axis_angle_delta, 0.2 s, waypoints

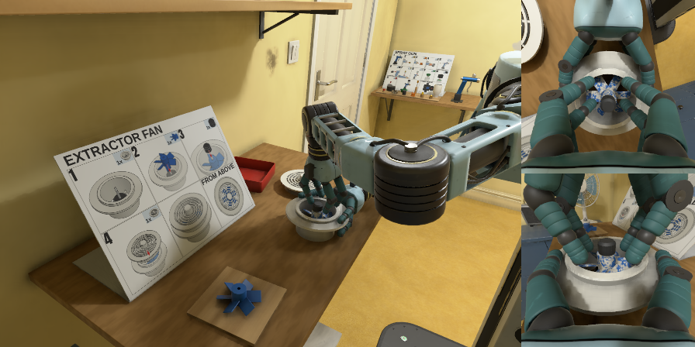R 404 223 43, 38 92 -11, 92 -39 1, 112, tips 20 -68 130, 19 70 129, -19 70 130, -19 -70 129. L 402 222 80, -7 -18 -98, -92 38 0, 35, tips 18 26 131, 19 -25 131, -19 -25 131, -19 26 131. Base. Camera 162 936 520, 45 -77 -45, -85 -52 2

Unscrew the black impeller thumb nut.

right position: 0.0 0.0 -0.5; rotation: -0.75 0.66 -0.03 0.4; thumb: -0.2 0.0 0.0; index: 0.0 0.0 0.0; middle: 0.0 0.1 0.0; ring: 0.0 0.0 0.0
left position: -0.1 0.1 -0.1; rotation: -0.01 0.01 -1.00 4.0; gripper: 3.5; index: 0.0 0.0 0.0; middle: 0.0 0.0 0.0; ring: 0.0 0.0 0.0
base: 0.0 0.0 0.0
